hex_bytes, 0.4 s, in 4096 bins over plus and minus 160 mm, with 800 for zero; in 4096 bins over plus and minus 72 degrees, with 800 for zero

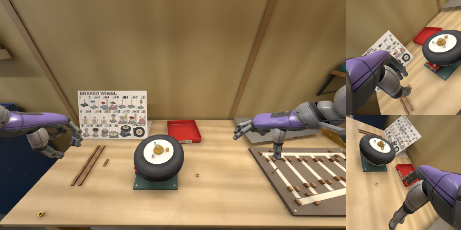R 266 290 252, 0 100 0, -71 0 71, 96, tips 15 -12 123, 23 106 124, 6 106 125, -10 40 66. L -290 254 210, 0 100 0, -28 0 -96, 26, tips 15 -26 124, 24 -68 125, 6 -67 125, -10 -40 66. Base. Head 0 34. Camera 1359, 0 57 82, 100 0 0

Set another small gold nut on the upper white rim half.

8008008008008008000008008008008008008008008008008008008004F7A429137FE7FC77FB90800800800800800800800800800800800800800800800800800
